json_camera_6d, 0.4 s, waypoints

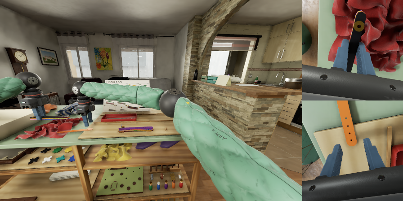R -384 135 619, -1 96 29, -11 -29 95, 40. L -633 96 580, -1 96 29, -8 -29 95, 16. Camera 372, 1 -96 -29
{"right": {"position": [-0.384, 0.135, 0.619], "rotation": [-0.994, 0.026, -0.109, -0.112, -0.287, 0.951], "gripper": 0.040}, "left": {"position": [-0.633, 0.096, 0.580], "rotation": [-0.997, 0.015, -0.077, -0.079, -0.286, 0.955], "gripper": 0.016}}

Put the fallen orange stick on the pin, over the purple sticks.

{"right": {"position": [-0.390, 0.172, 0.626], "rotation": [-0.994, 0.025, -0.103, -0.106, -0.285, 0.953], "gripper": 0.033}, "left": {"position": [-0.633, 0.095, 0.581], "rotation": [-0.997, 0.016, -0.077, -0.079, -0.287, 0.955], "gripper": 0.011}}
